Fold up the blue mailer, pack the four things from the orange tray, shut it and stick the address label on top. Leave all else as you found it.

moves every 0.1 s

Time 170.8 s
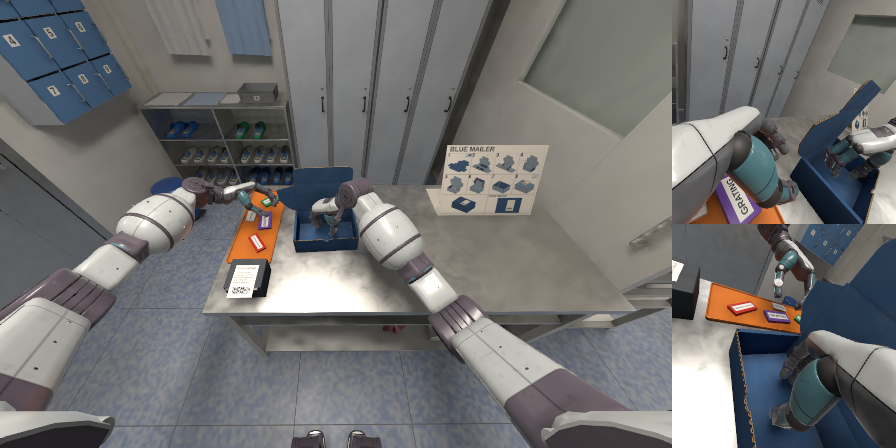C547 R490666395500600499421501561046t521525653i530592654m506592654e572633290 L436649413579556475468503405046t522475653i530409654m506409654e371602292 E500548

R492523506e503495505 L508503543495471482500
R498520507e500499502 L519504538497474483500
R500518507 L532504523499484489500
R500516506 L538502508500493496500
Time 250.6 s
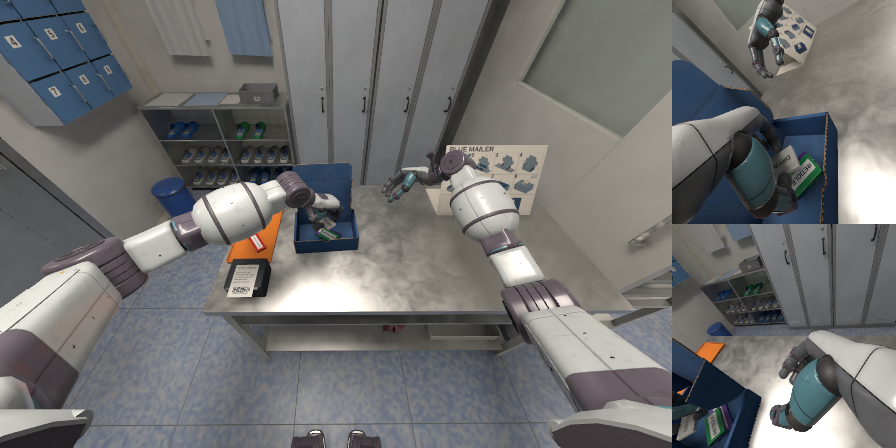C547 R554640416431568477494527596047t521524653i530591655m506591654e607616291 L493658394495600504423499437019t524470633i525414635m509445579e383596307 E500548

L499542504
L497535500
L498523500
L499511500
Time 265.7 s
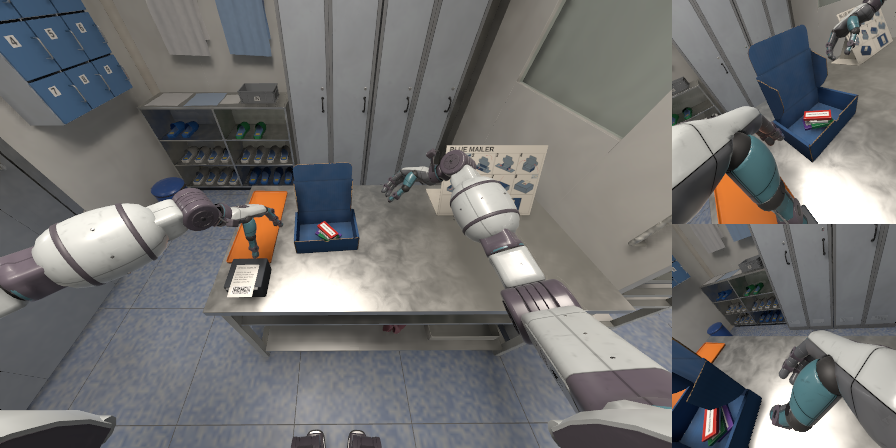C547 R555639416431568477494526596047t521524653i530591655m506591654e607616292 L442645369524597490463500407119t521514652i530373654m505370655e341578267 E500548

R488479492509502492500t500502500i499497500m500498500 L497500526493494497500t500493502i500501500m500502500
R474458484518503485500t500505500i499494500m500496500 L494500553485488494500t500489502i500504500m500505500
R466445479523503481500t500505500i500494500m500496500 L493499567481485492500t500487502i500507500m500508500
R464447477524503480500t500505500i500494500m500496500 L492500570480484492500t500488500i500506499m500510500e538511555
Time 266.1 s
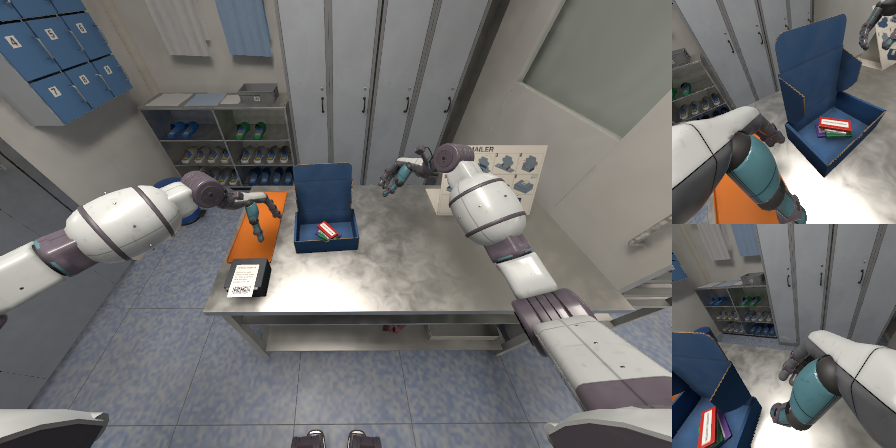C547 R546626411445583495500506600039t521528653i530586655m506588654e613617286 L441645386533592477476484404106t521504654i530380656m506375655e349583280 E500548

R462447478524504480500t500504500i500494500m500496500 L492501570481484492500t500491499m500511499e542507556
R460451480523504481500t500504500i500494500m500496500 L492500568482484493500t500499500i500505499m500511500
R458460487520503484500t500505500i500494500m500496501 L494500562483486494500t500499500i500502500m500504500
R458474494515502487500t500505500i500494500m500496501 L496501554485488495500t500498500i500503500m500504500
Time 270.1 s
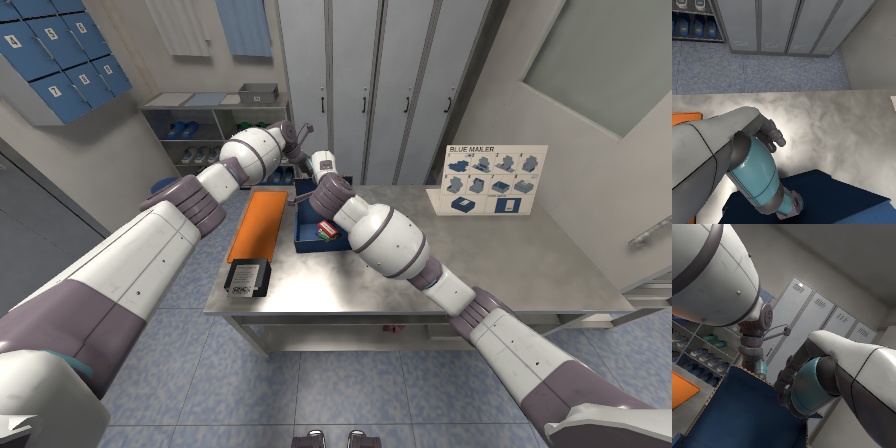C547 R491610402497579561497439579000t520552651i531564654m506563654e582629292 L488640432556563446504433426082t522492653i530389655m506390654e422578333 E500548

R502523489512500501500t500499501i500499500m500499500 L501499500t499503500
R502525484515500501500e511520466 L504499499500501500500
R502522487512500500500i500499500 L504500499t499505500
R501512495t501500500 Lt499505500
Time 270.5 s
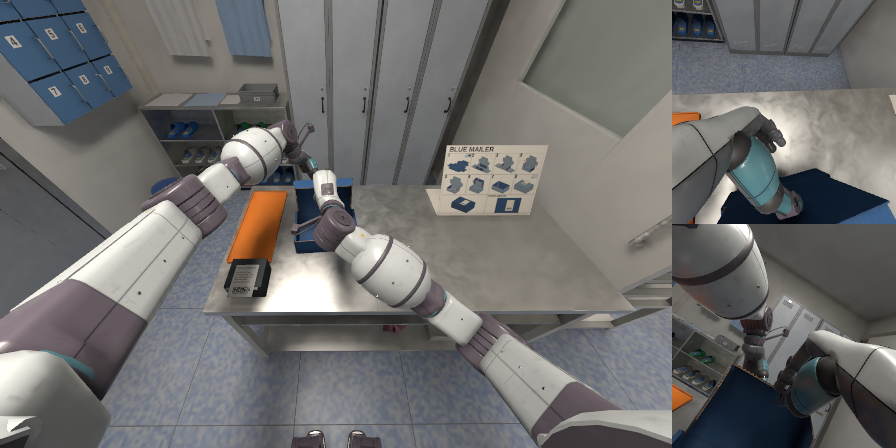C547 R491617397496567574497426567000t520550652i531564655m506563654e586636280 L489640432555563445503433426083t521493653i530389655m506390654e423578333 E500548

hold
Rt501501500 Lt500505500
hold
Ri499499500
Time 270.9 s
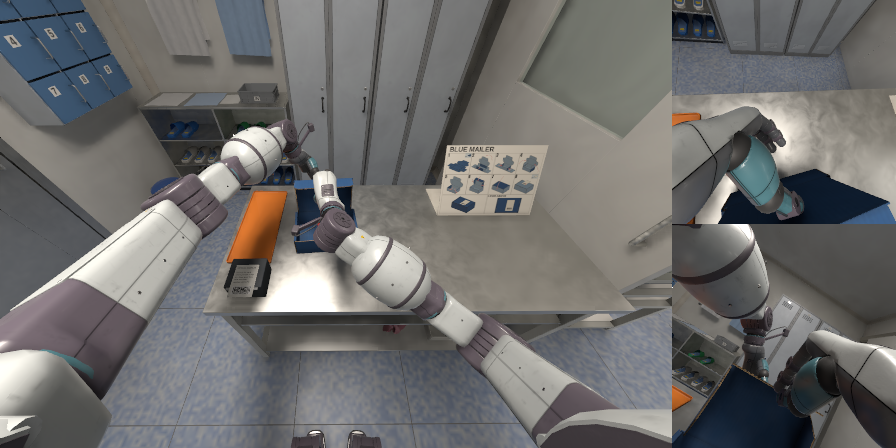C547 R491617397496567574497426567000t520550652i531563655m506563654e586636279 L489640432556563446503433426085t522494654i530389655m506390654e423578333 E500548

R500503501 L501501499t499504499
R500508495503501500500 L502500493500501500500e489501497
R501516486507503500500 L504499485500502500500t498504499e479505493
R501521480508502500500 L504500480501502500500t498506499e476509491
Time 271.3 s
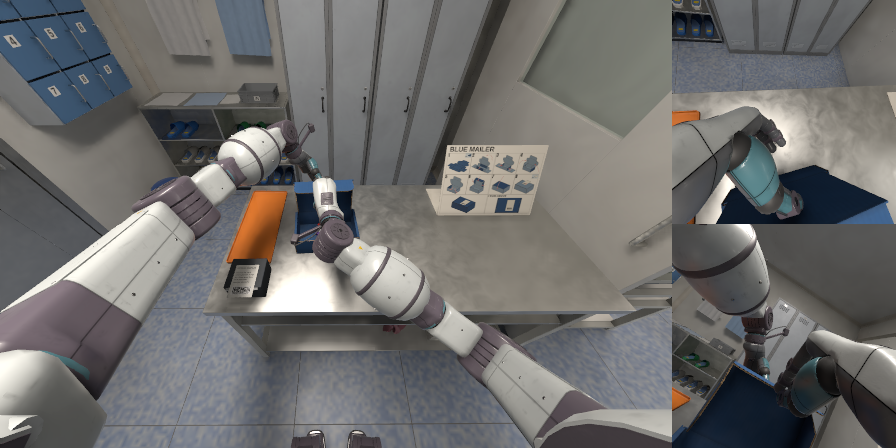C547 R491620392498562578498422562000t520549652i530561655m506563654e586639275 L490640429555563445502433426082t522492653i530389655m506390654e419578332 E500548

R501521481507501500500 L503500481e478509490
R501519485507501500500 L502501483t497508499e480508491
R502522487506501500500 L501503484t497509500
R502522488505500500500t501502499 L501505485t497510500
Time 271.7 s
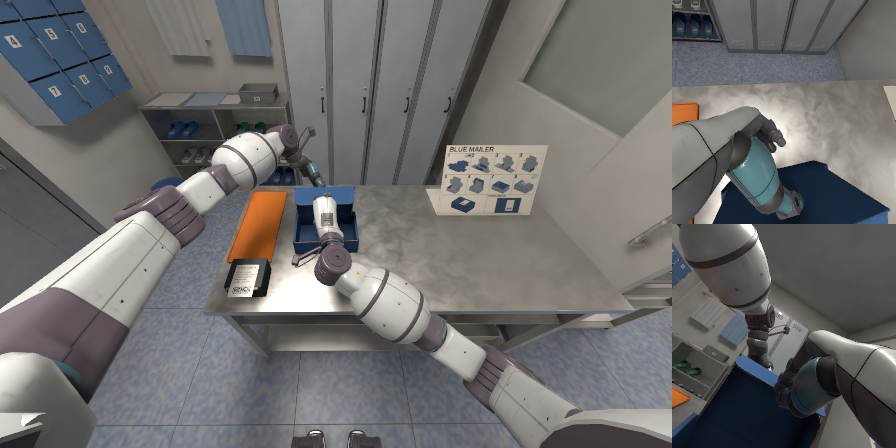C547 R491628386498555584499416555000t520549652i530562655m506562654e587644264 L490640422554563445502433425083t523492653i530389655m506390654e411581329 E500548

R501520489i501501500 L501505485t497510499
R501514493 L501504488t496509499
Ri500502500m500501501
L500501498
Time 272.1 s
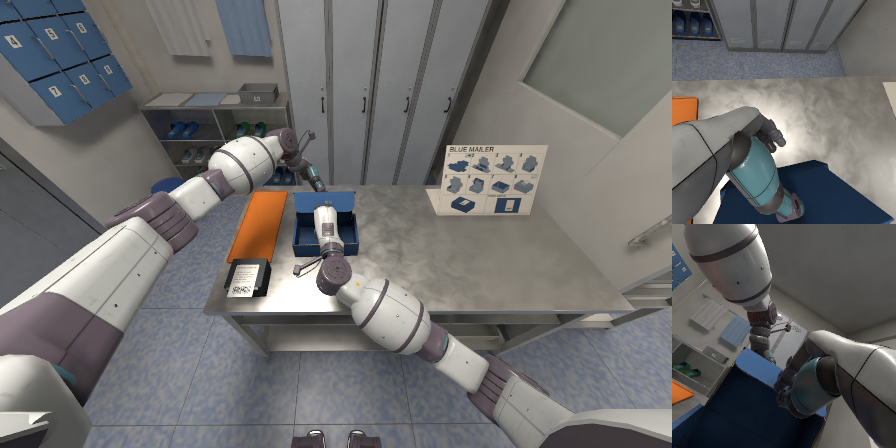C547 R491632383497553585499415553000t520549652i531564655m506561653e588645260 L490641419554563445502433425087t521497653i530389655m506390654e407583327 E500548

hold
R500502501m500502501 Lt497504499
R500504499500501500500i500499500 L501500496500501500500
R499507495500502500500e497503497 L501498492500502500500t498503499
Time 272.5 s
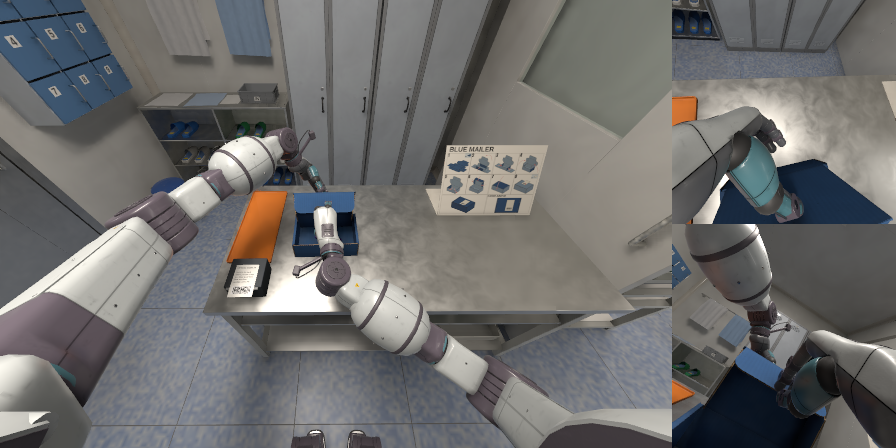C547 R491633382498553585499415553000t520549652i531564655m506562654e587646259 L490640418554563444501433426087t520496653i530389655m506390654e407583326 E500548

R499510493500502500500e498503495 L501499490500502500500t498503499
R499511493t500502500i500498499m500501500 L501501490
R499512494 L501502491t499503500
R500512494 L500503491
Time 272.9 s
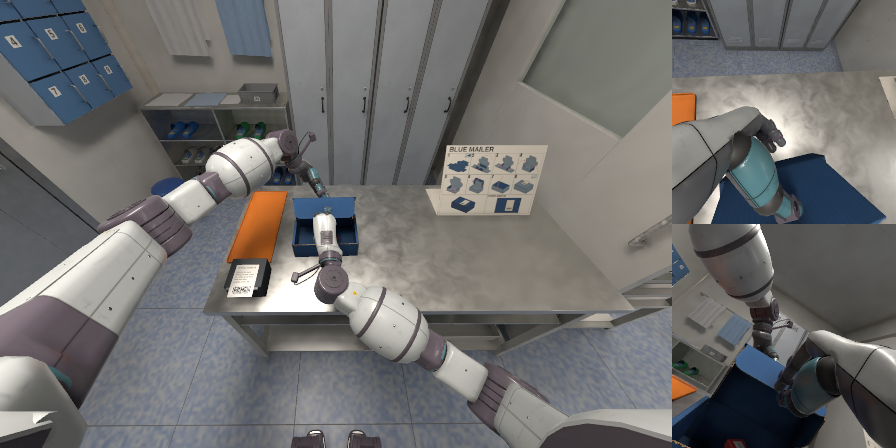C547 R491637379499553585500415553000t520550652i531564655m506563654e587647256 L491640414553563444500433426087t520497653i530389655m506390654e404584325 E500548

R500513494t501502500 L500504491t500502500
R500512495i499498499 L500503492t500501500
R500509497 L500502494
R501505499 Lt501500500
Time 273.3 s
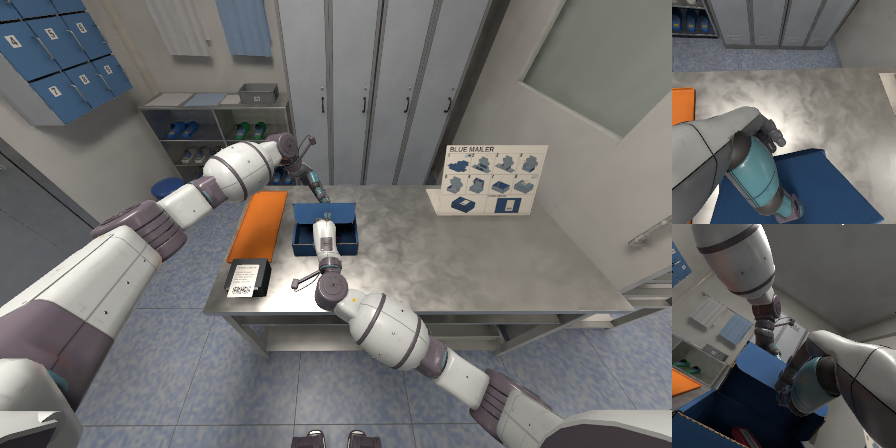C547 R491640376499553585500415553000t520550652i530564655m506563654e587648253 L491641411553563444500433426088t520497653i530389655m506390654e401586323 E500548

Lt500499500
R501502502 Lt500499500
Lt500498500
Rt501502500
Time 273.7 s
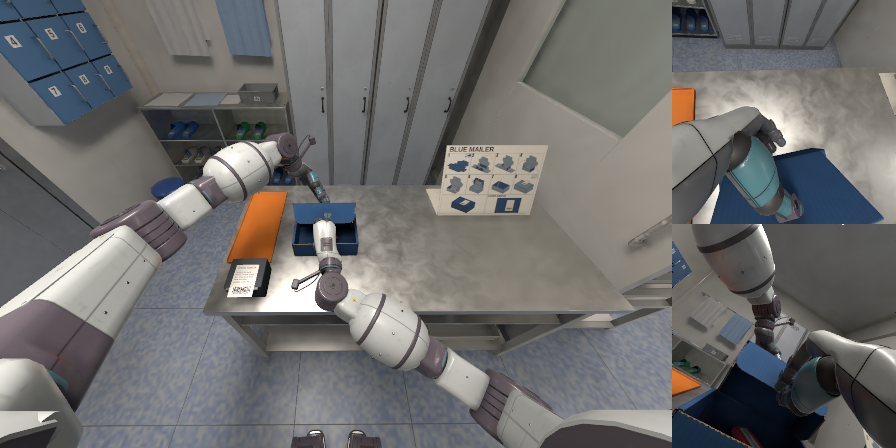C547 R491640376499553585500415553000t520550652i530564655m506563654e587648253 L491641411553563443500433426086t521496653i530389655m506390654e401586323 E500548

hold
L499501501t500498501
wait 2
L500501500t500499500
hold
R501503501 L500502499
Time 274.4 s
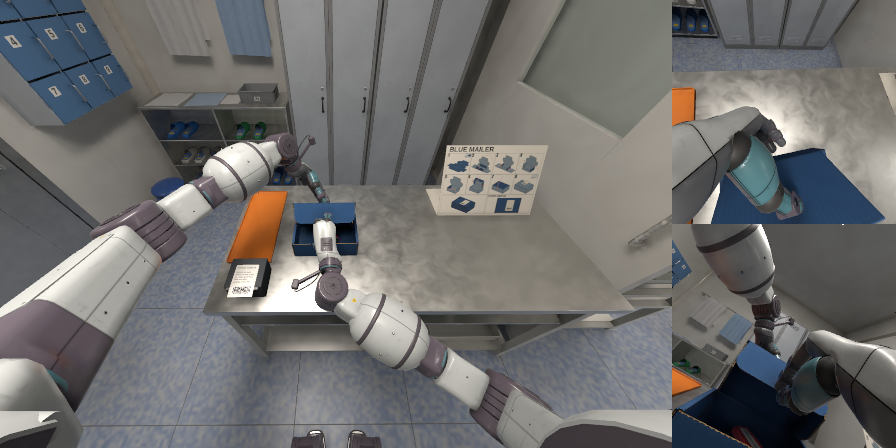C547 R491640376499553585500415553000t520551653i530565655m506563654e587648253 L490642411553563443500433426084t521494654i530389655m506390654e401586323 E500548

R500508498 L500504495
R500512496500501500500 L501506492500501500500t500501499
R500514495e500501496 L501506490
R500513495 L500506491
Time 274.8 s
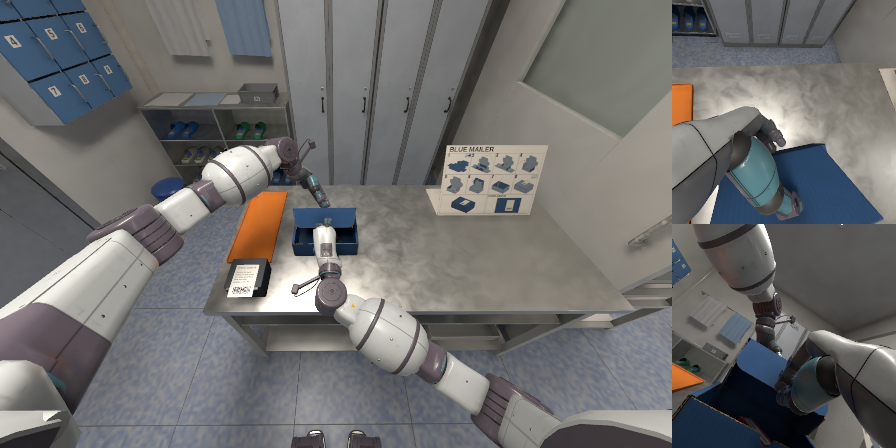C547 R491645374500553585500415553000t520550653i530564655m506563654e587648251 L490644408553563443500433426084t522493653i530389655m506390654e399588322 E500548

R501514496 L500508492
R500515496 L501511494t499502500
R500515497 L500512496
R500513498 L500512497
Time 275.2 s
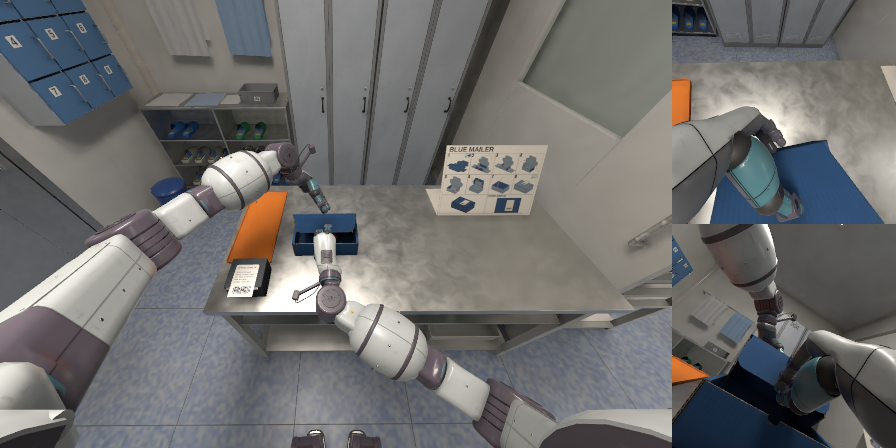C547 R491650372500553585500415553000t520550653i530564655m506563654e587649249 L490647406553564444500434425085t521496653i530389655m507392653e398590320 E500548

hold
Lt500499501m498496502
Rt501501499 Lm498494502
Lt499498500m498492502
R500500501 L501506496500500500500t499497500m497491502
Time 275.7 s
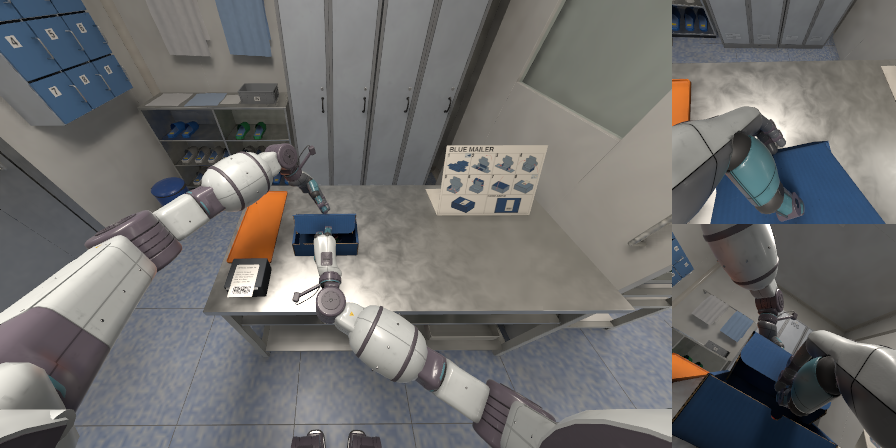C547 R491652372500553585500415553000t520550652i530564654m506563654e587649248 L490647406553564444499434425084t522496653i530389655m507394653e398590320 E500548

L500502495504500501500m497490502e488499495
R500501500i500499500 L500499493508500502500m497489502
R500501500 L500501493509500502500m497489502
R500501501 L500503493509501502500t498499500
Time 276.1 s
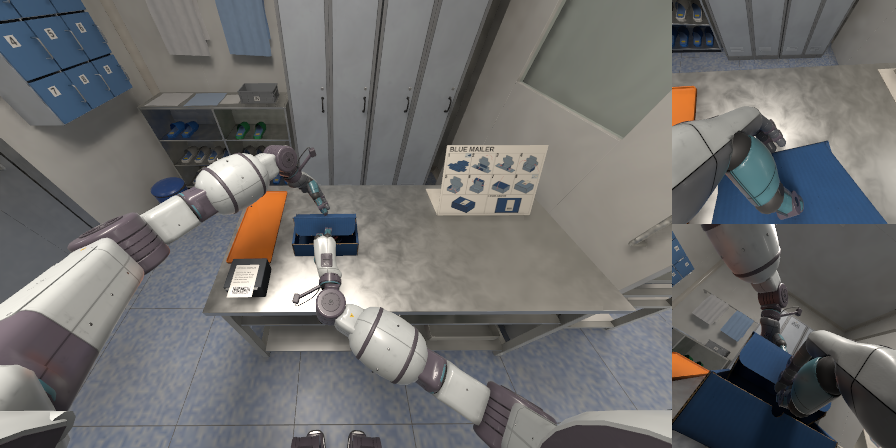C547 R491652371500553585500415553000t520549652i530562654m506562653e587649247 L490647404551570450500442418086t523494653i530389655m504385656e392589317 E500548

R500501501 L502504494510502502500m500501500
R500501501t501503499 L502504495511502503500m502505499
R500502500 L501504495511501503500t497500500m502506499
R500502499t501502499 L501504495510501502500t496499500
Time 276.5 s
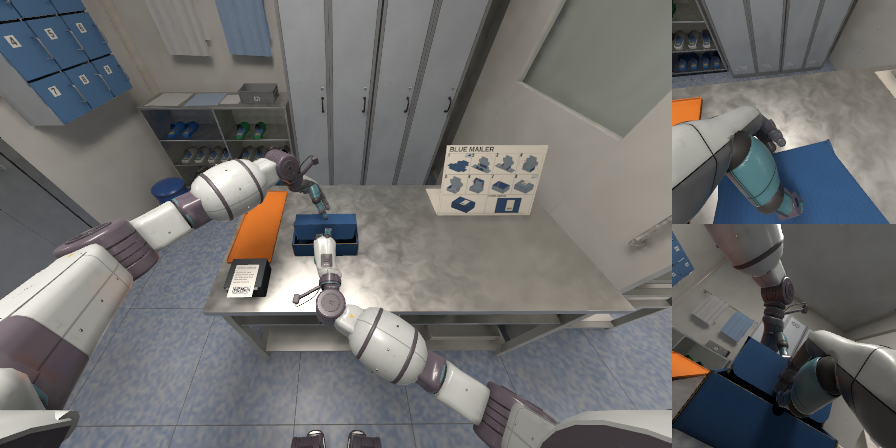C547 R490653371500553585500415553000t520549652i530562654m506563654e587649247 L490648403547579460500455411086t522495653i530389655m505388655e387590314 E500548

L500505495510501502500
R500501499i501501500 L500505496509501502500
hold
L500503499502500501500
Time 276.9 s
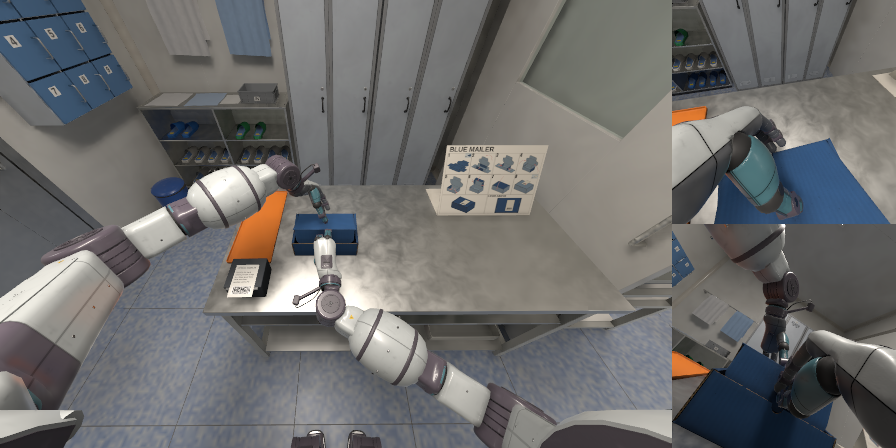C547 R491653370500553585500415553000t520548652i530562654m506563654e587649247 L490649402545583468500465406084t522494654i530389655m506389655e384591311 E500548

Rt500502500
Lt497501499
R500500500i500502501 L500502499502501500500
R500500496 L501503498507502501500
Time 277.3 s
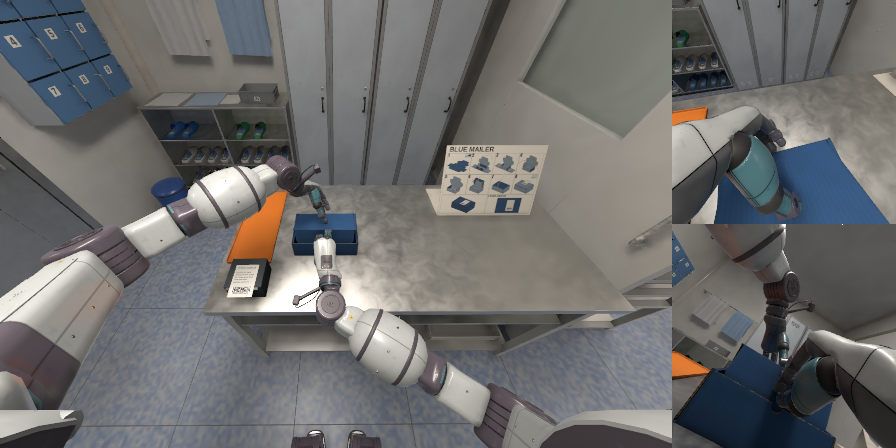C547 R491653370500553585500415553000t519548652i531562654m506563654e587649247 L490649401545584469500466406084t521494653i530389655m506389655e384591311 E500548

R500500490e505499496 L501505497511503503500
R500499484 L501507495514502504500
R500497479 L501505495515501504500t498500500e489504489
R500496475 L501505494515501504500
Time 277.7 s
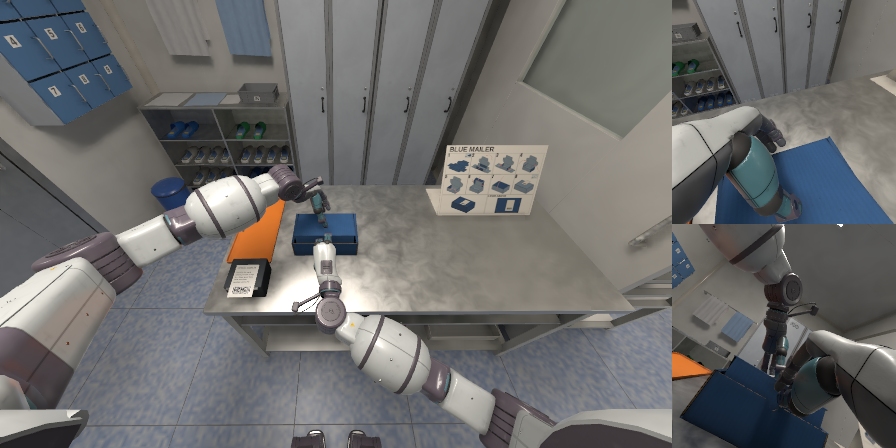C547 R490653364500553585500415553000t520549652i531564655m506563654e589649243 L491652400540590484499483401086t520496653i530389655m506389655e380593307 E500548

R500496478t501502499 L501505495515501504500
R500498488i500499499 L501506496514501503500t499499501
L501505497513500503500t500499501
R500500501t501502500 L500505498510500502500
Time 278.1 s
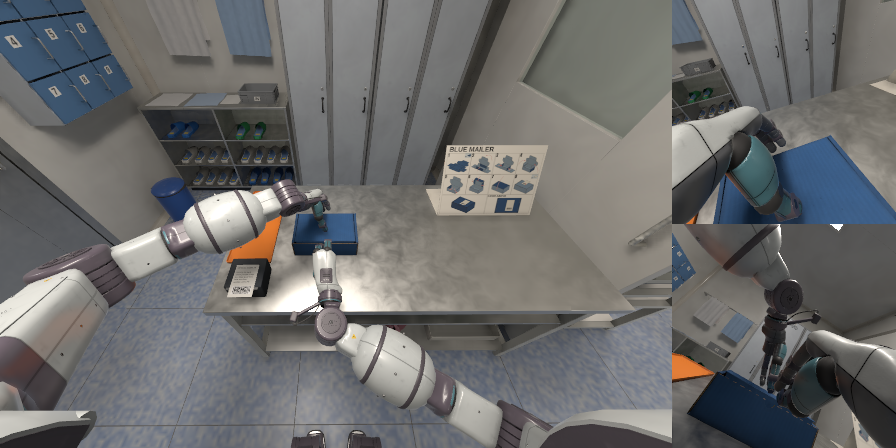C547 R490651358500553585500415553000t520550652i531564654m506563654e590650239 L491653400535594502498503400086t520496653i530389655m506389655e378597303 E500548

Ri499498500 L500504499508500501500
L500503500506500501500t501498500
Rt501502500 L500502500504500500500
hold
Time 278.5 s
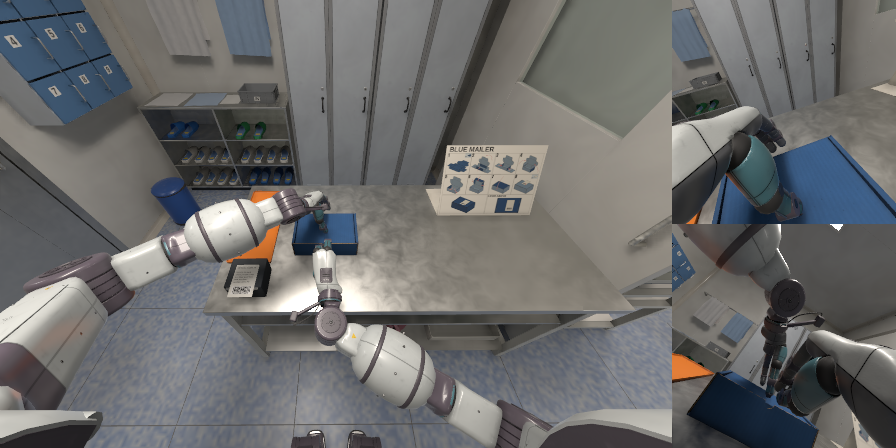C547 R490651358500553585500415553000t520549652i530564655m506563654e590650240 L491654399534593510498511401086t520496653i530389655m506389655e377599300 E500548

Lt501497500
L500503501
hold
Lt501497500
hold
R499501501 Lt501497500
Rt501503499
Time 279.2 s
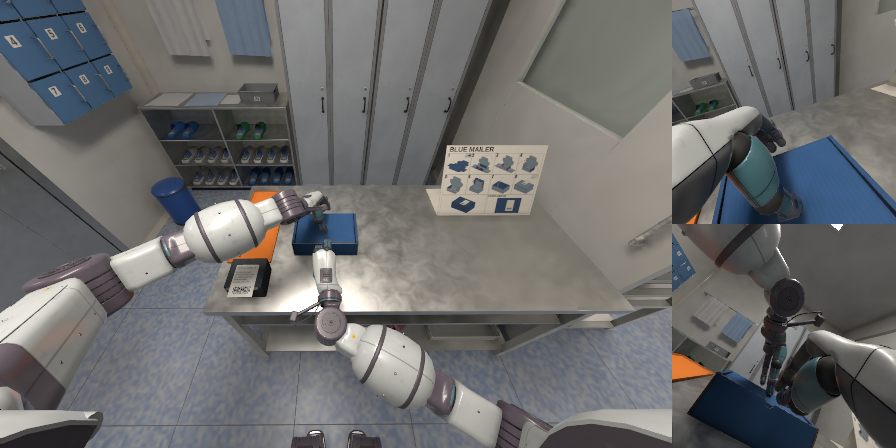C547 R490651358500553585500415553000t520550653i530564655m506563654e590650240 L491654399535593510497511401086t521495653i530389655m506389655e377599300 E500548

R499500500
hold
Lt501496500
hold
L500503501
L500504501
hold
Lt499498501
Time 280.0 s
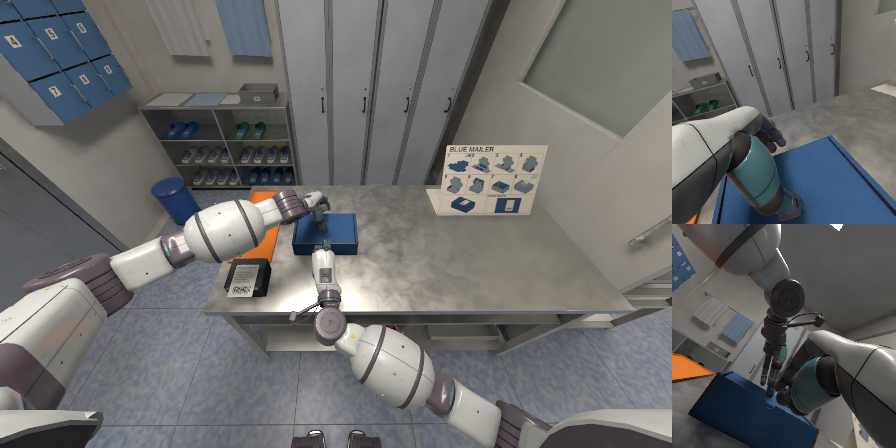C547 R490651358500553585500415553000t520550652i530564655m506563654e590650240 L491654399535593510498511401084t522494653i530389655m506389655e377600300 E500548

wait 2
L500505501
hold
Lt498499500
L500503501
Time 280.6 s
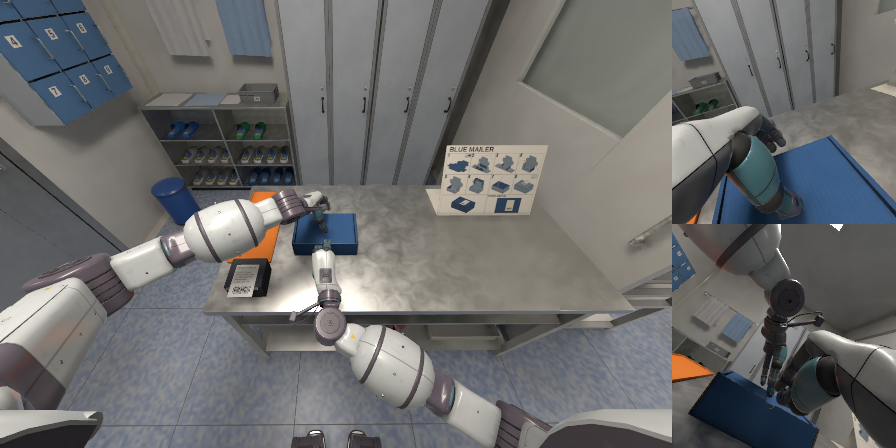C547 R490651358500553585500415553000t520550652i530564655m506563654e590650240 L491654399535593509498511401084t522494654i530389655m506389655e377599300 E500548

L501500501
L500496501
L500492501e498495501
L500486500t500501500
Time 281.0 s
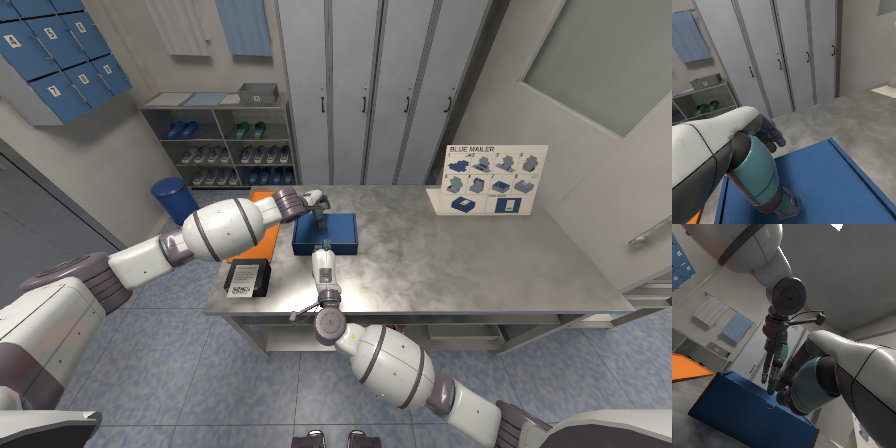C547 R490651358500553585500415553000t520550652i530564655m506563654e590650239 L491652399535593510498512401084t520493654i530389655m506389655e376599300 E500548

L500482500
L500487500t501501500
L500494500
hold
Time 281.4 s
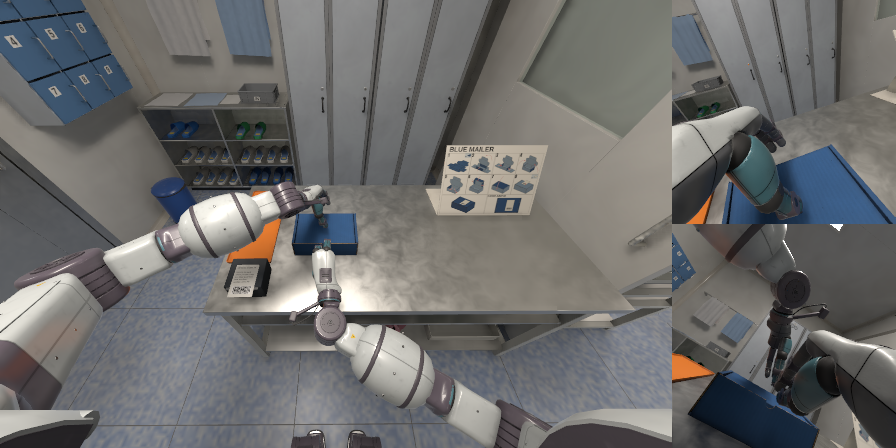C547 R490651358500553585500415553000t520550652i530564655m506563654e590650239 L491647399535593511498512401085t521494654i530389655m506389655e375597301 E500548

hold
R499516507493500499500 L485489496t500501500
R498531514487500499500e492501508 L470478489501500501500t500498500i500503500m500504500
R496531518488500500500e491501512 L462477474505498502500t500494500i500507500m500508500
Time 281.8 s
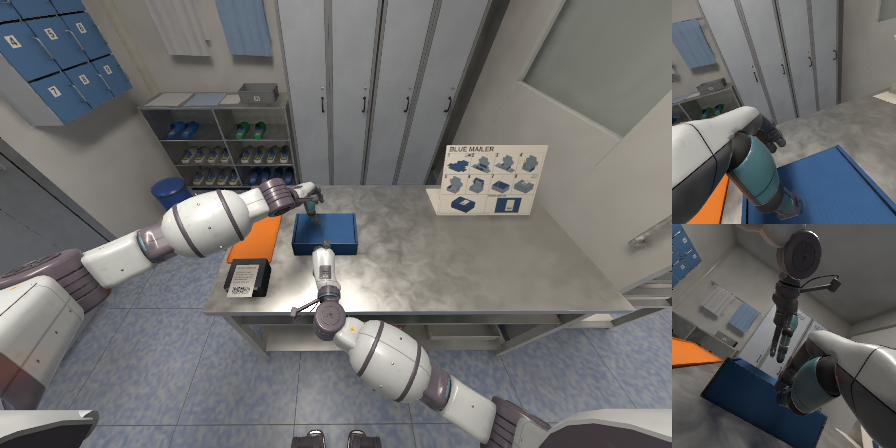C547 R490660362500562578500422562000t520550652i530564655m506563654e588650241 L482641397534593513498514401082t521494654i530390655m506391655e370593298 E500548

R496526517491500500500e491501511 L464485458509497503500t500491500i500510500m500510500e461492461
R498516517e492501511 L467491446513497505500t500490500i500511500m500511500e461497453
R500506518498501500500e494499512 L470490442515497506500t500491500i500510500m500511500e464497449
R501503518 L471494440514497506500t500491500i500510500m500511500e467497447
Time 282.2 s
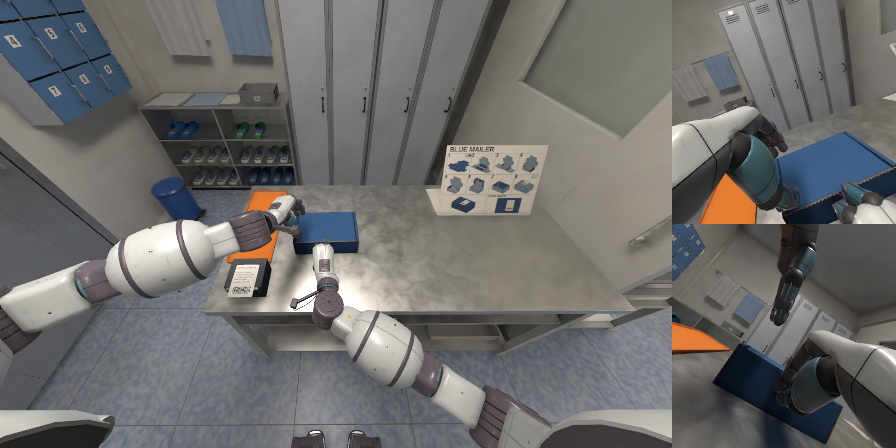C547 R489666370501567574501426567000t520550652i530564655m506563654e585650246 L468636375526591532501533406057t521482654i529404655m506405655e353591279 E500548

R500501520 L470495442515497506500t500491500i500511500m500511500e470494447
R499501520 L468498443515497506500t500491500i500511500e471490446
R500499516 L466501443514496506500t500490500i500506500m500506500e473486447
R507492501499499500500 L464504444514496506500t500495500i500505500m500505500e475480449
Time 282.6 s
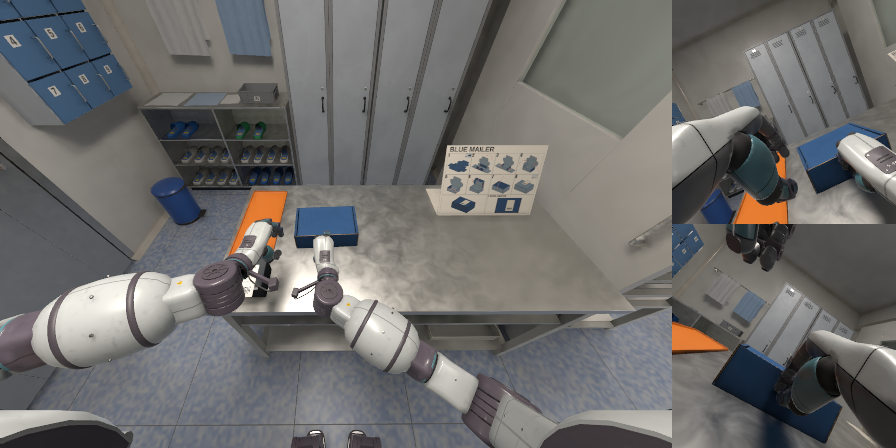C547 R490666377501567574501426567000t520550652i530564655m506563654e583650251 L453635352517583553503553415035t522471654i529415655m506415655e341587256 E500548

R515486487497497501500 L463507446513497506500t500492498i500507498m500505498
R522477488493491502500 L465508448513497505500t500499500i500502500m500502500
R525469498487485504500e558471518 L466509449513497505500t500499500
R526466507484483505500e565457533 L467509453512497505500t501491498i500505499m500503499
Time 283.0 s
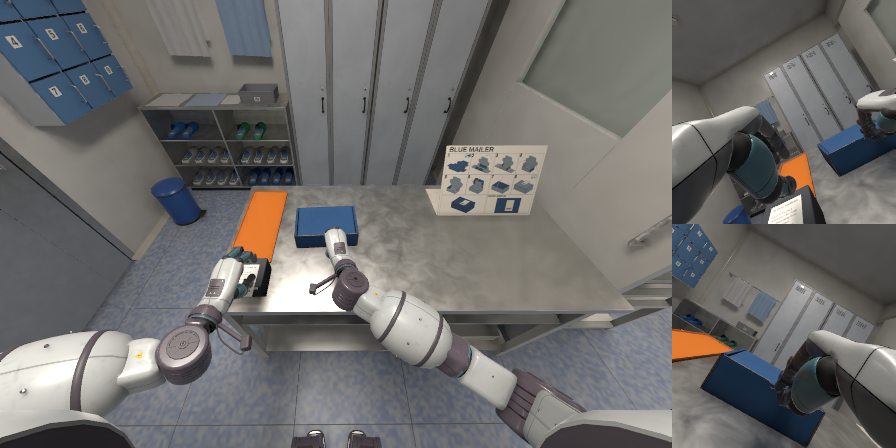C547 R498655373487576564493435576000t520550652i530564655m506563654e599643253 L437637331509572569502569428029t521468653i529418655m506418655e332576239 E500548

R525469510483482504500t501502500e564448538 L468510456511497505500t500498500i501500500m500499500
R525473513484482504500e561441539 L473517463511497505500i500499500m500499500
R527478517483483505500 L482532474510497504500
R528482521483484505500 L489541484509497504500
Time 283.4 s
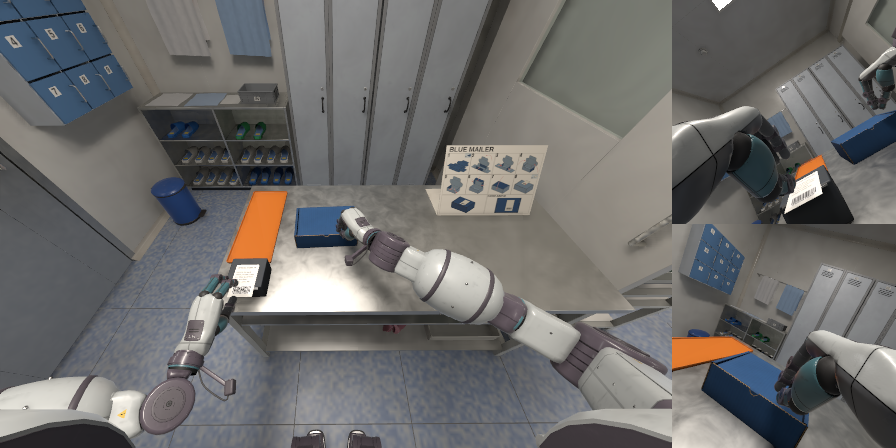C547 R508646377469587539476453585000t520550653i530564655m506563654e624620268 L426646318502561579501580439027t522466653i530418654m506418654e330573231 E500548

R527487524485486504500t501502499 L495531492506498503500
R525493525486488503500
R524495524487490503500 L500502500500500500500
R523495524488491503500 L500501500500500500500
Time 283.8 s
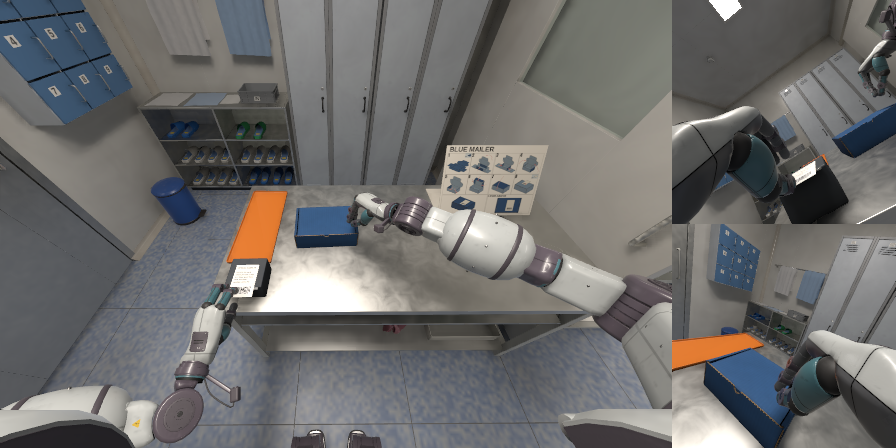C547 R518643386461590516463468588000t520550652i530564655m506563654e636596280 L425651316501557582500582443027t522466653i529418654m506418654e332580229 E500548

R521496522489491503500
R520496521490492502500
R519497521490493502500
R519498521490493502500e495487515
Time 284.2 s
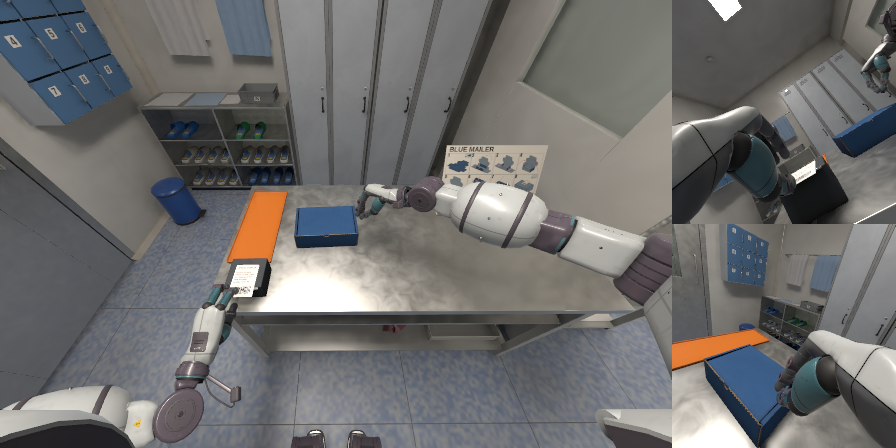C547 R526642393457590498454480587000t520550652i530564655m506563654e639578290 L425651316500557582500582443027t522466653i529418654m506418654e332580230 E500548

R513498515493494502500e494500508
R505499506e496503503
hold
hold
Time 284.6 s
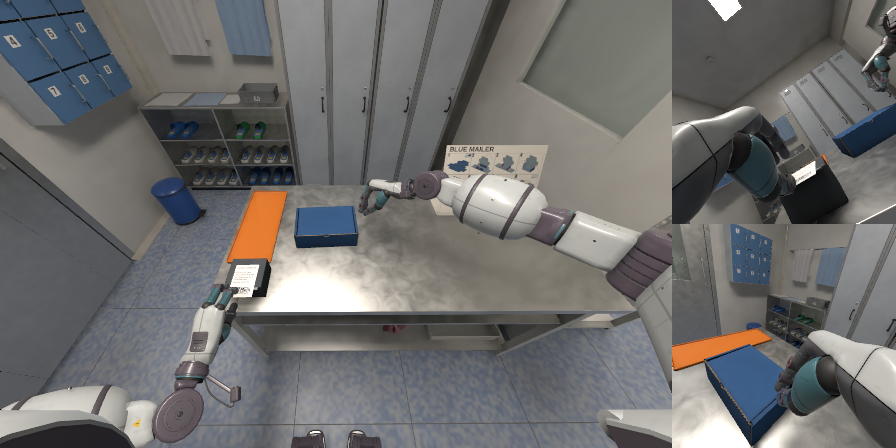C547 R528641396455589493451483585000t520550652i530564655m506563654e637578292 L425651316500557582500582443027t522466653i529418654m506418654e332580230 E500548

hold
hold
hold
Rt501503500 L500499501
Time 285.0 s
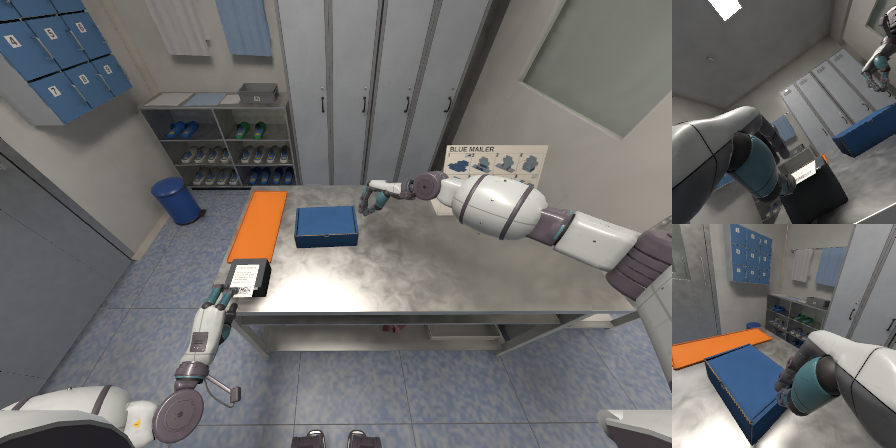C547 R528642395455589493451483586000t520550652i530564655m506563654e637578292 L425651316500557582500582443027t522466653i529418654m506418654e332580229 E500548

hold
hold
hold
L500510505
Rt501502499 L500519511500499500500
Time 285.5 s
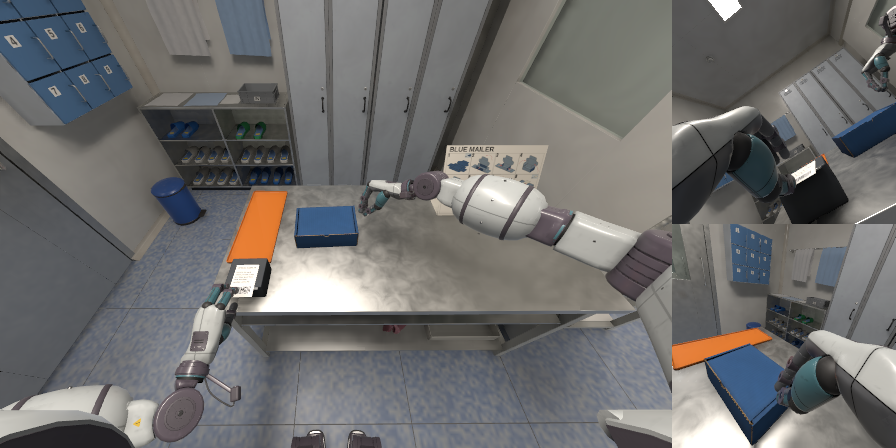C547 R528642396455589493451483586000t520550653i530564655m506563654e637578292 L425652317500557582500582443027t522466653i529418654m506418654e332581230 E500548

L500518514
L499512515
L499507515e503505508
L500503514
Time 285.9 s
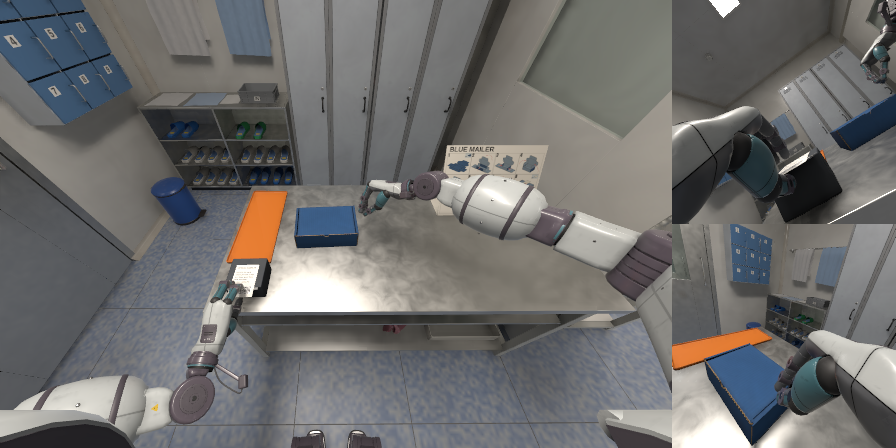C547 R528642396455589493451483586000t520550653i530564655m506563654e637578292 L425658324500557582500582443027t522466653i529418654m506418654e335586232 E500548

L500500509
hold
hold
hold
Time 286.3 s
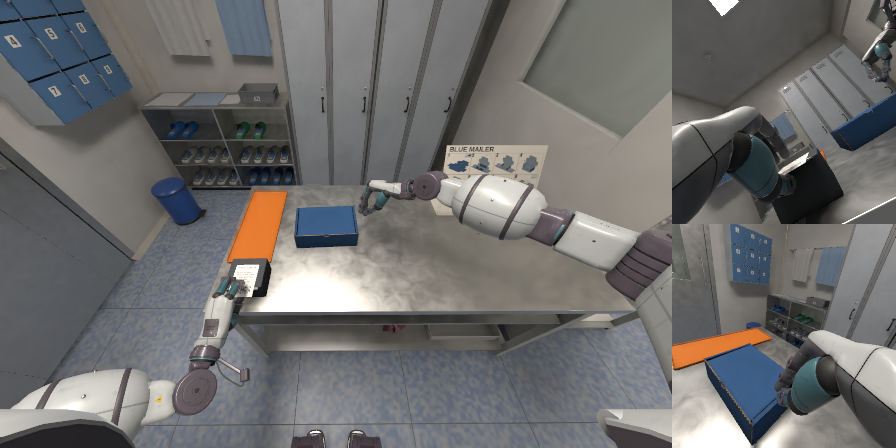C547 R528642396455589493451483586000t520550653i530564655m506563654e637578292 L425658326500557582500582443027t522466653i529418654m506418654e335586233 E500548

hold
hold
hold
L500501499
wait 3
Lt500496500i500503500m500503500
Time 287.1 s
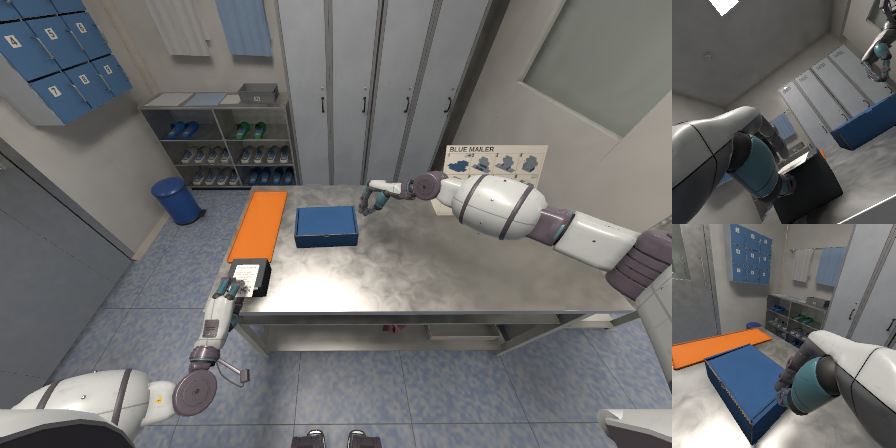C547 R528642396455589493451483586000t520550653i530564655m506563654e637578292 L425659326500557582500582443027t522466653i529418654m506418654e335586233 E500548

L500499500t500495500i500504500m500505500
Lt500495500i500504500m500505500
Lt500496500i500504500m500505500
Lt500496500i500504500m500505500
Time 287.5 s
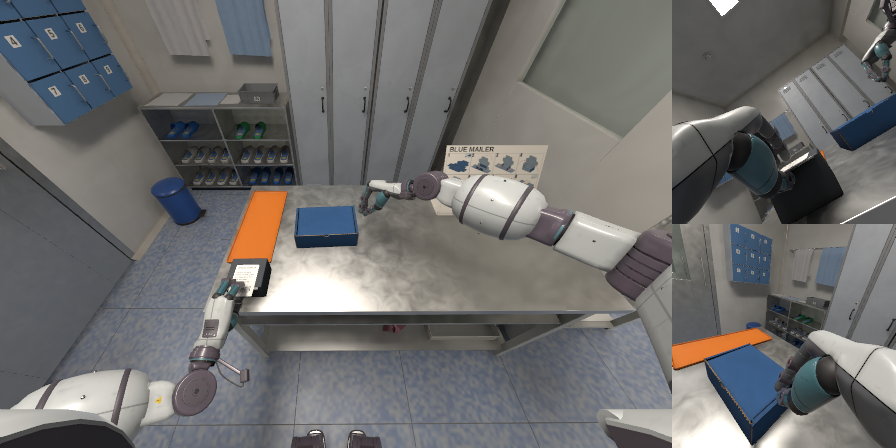C547 R528642396455589493451483586000t520550653i530564655m506563654e637578292 L425658326500557582500582443016t522460653i529423654m506424655e335586233 E500548

Lt500496500i500505500m500505500
Lt500496500i500505500m500505500
Lt499496500i500505500m500505500
Lt499496500i500505500m500505500
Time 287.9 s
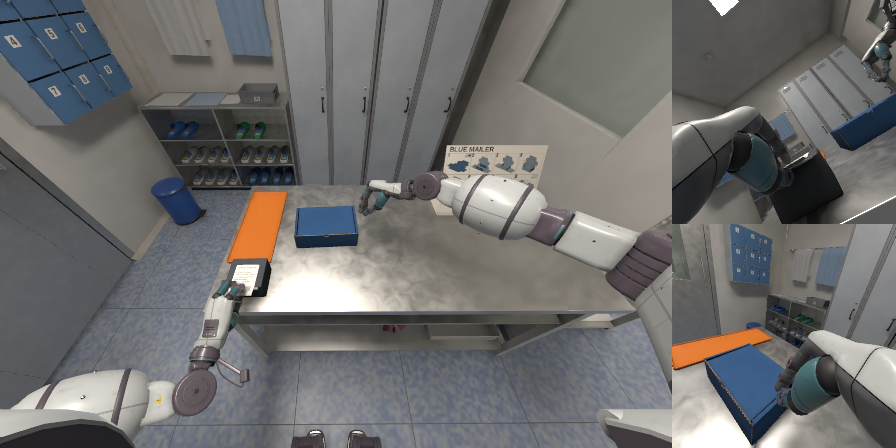C547 R528642396455589493451483586000t520550653i530564655m506563654e637578292 L425658326500557582500582443005t521455653i529429655m506430655e335586233 E500548

Lt500495500i500505500m500505500
Lt500495500i500505500m500504500
Lt500497500i500504500m500501500
Lt501487495i500508496m500505497
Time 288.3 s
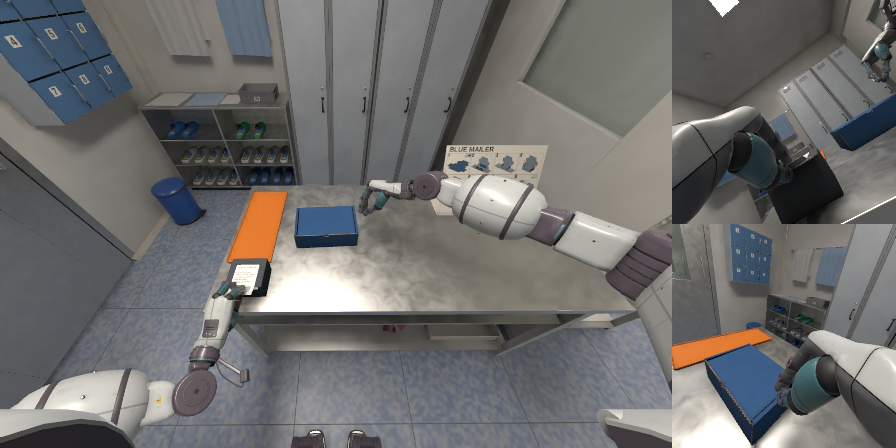C547 R528642396455589493451483586000t520550653i530564655m506563654e637578292 L425658326500557582500582443000t521453654i529433655m506433655e335586233 E500548

Lt503473488i500517492m501509494
Lt505464482i499524488m501513493
Lm501513493
Lt504467484
